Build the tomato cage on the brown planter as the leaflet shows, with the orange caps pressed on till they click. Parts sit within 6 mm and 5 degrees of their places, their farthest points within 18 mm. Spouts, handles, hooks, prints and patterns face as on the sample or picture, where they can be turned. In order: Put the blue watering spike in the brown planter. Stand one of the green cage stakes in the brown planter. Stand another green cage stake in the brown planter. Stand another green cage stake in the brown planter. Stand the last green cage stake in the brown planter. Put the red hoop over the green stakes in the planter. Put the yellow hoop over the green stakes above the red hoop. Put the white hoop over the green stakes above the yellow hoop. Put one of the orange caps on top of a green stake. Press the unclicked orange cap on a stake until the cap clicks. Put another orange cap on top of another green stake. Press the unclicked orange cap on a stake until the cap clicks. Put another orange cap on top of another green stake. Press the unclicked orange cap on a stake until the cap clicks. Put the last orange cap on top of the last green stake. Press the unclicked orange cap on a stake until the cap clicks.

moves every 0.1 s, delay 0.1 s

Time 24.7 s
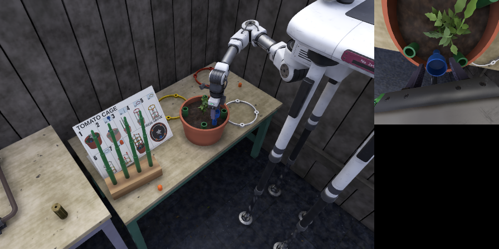C548 R534734481503600497540501592061e579659558

R500481499
R501483499
R500490499
hold
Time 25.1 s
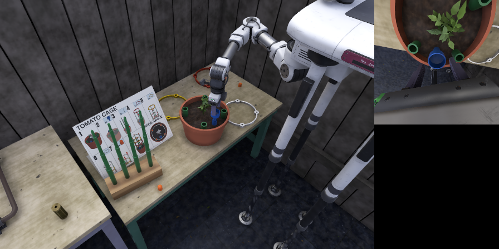C548 R534727481503600498540500592061e579655558

hold
R500500500500500500473
hold
hold
hold
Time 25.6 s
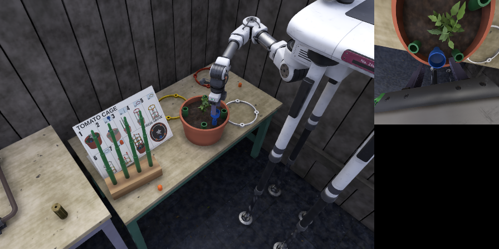C548 R534727481503600498540500592053e579655558

hold
hold
R500501500
R500505500
R500510500
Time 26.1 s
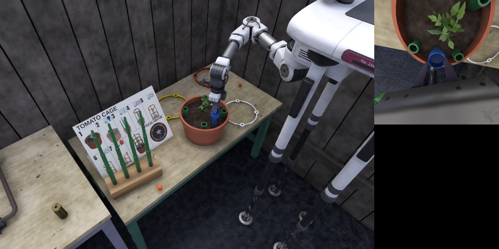C548 R534727481503600498540500592034e579655558

R500513500
R500515500500500499500
R499515500
R500521500
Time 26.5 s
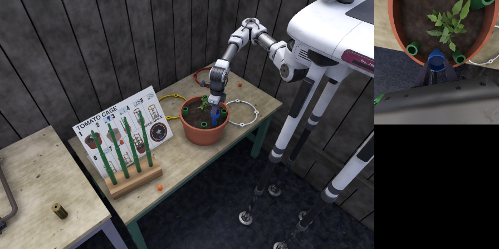C548 R534730481503600499540500592034e579656558

R500522500500500498500
R500520500
R500515500
hold
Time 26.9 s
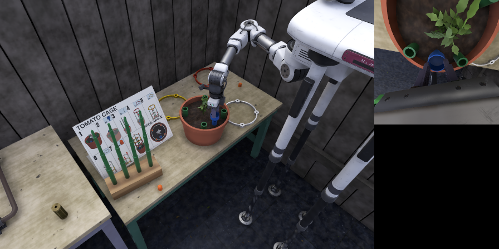C548 R534735481504600499540499592034e577659557

hold
R500515500
R500517500
hold
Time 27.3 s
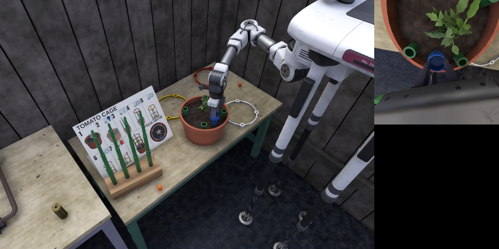C548 R534735481504600499540499592034e577659557

hold
R501510500
R501501500
R502488500
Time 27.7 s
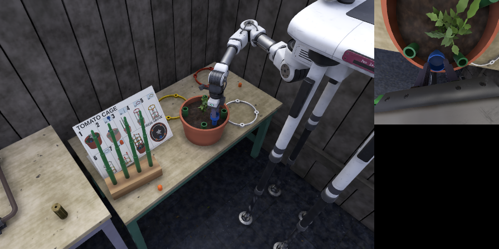C548 R534735481504600499540499592034e577659557

R502475500
R501473500
R500481500
R500491500
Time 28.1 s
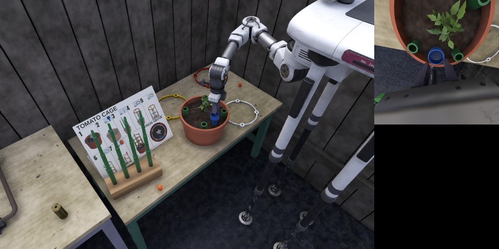C548 R534726481504600499540499592034e578654558

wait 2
R500500500
hold
B498503500
B495508500
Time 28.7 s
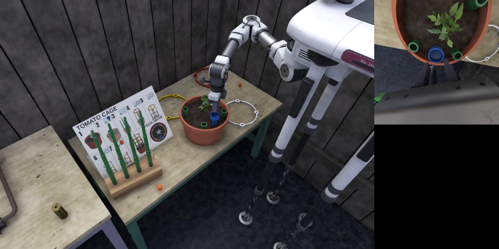C548 R534725481504600499540499592034e579653558

B492515500
B490520500
B487526499
B485530499
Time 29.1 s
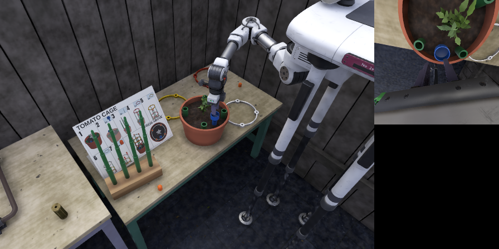C548 R532725475504600499540499592034e577653552

B482534499
B480538500
B479540500
B479542500
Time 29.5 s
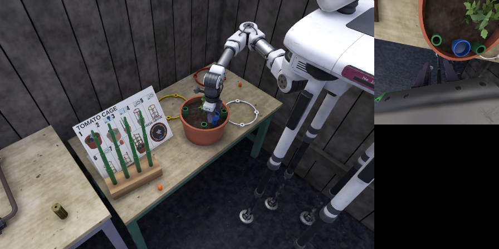C548 R526725461504600499541499591034e571653537

B478543499
B478543499
B478542499
B479540500
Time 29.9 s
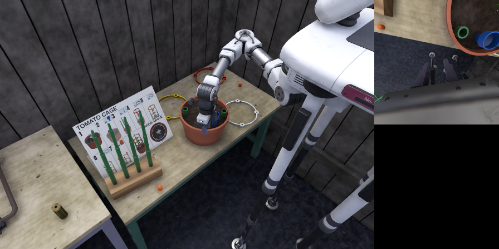C548 R519725442504600499541499591034e564653519

B481537500
B483534499
B485530499
B487526499
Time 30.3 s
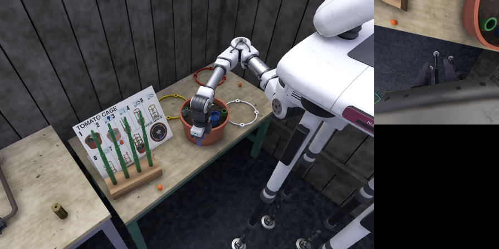C548 R512725425505600499541499591034e557653502

B489520500
B492515500
B496509500
hold
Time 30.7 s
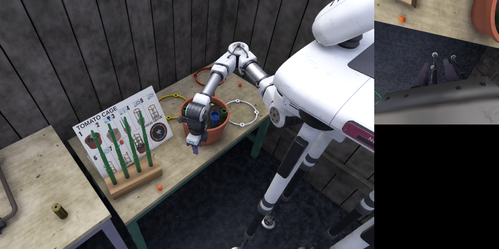C548 R509725416505600499541499591034e554653492

hold
hold
hold
hold
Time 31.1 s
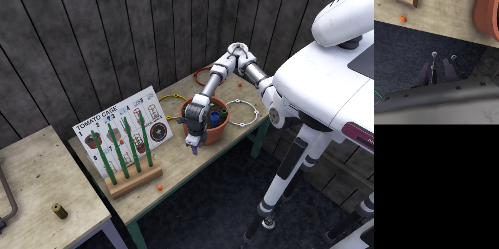C548 R508725415504600499541499591034e553653492

R494493501500499500500
R486484503500499501500
R476472505501498502500
R469464506501497502500
